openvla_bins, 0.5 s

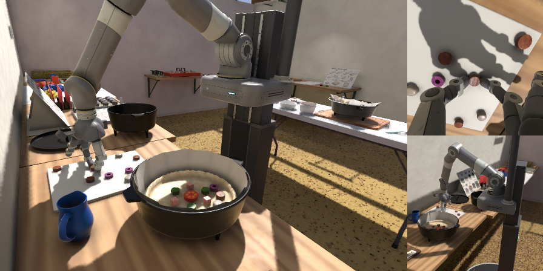R -396 102 823, -5 93 36, -79 -25 55, 22, tips 0 -25 176, 30 123 158, 0 21 178, -30 123 158. Base. Camera 439, 5 -93 -35

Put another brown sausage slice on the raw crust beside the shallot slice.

147 98 111 128 119 125 33 128 128 128 128 128 128 128 128 128 128 127 129 128 128 128
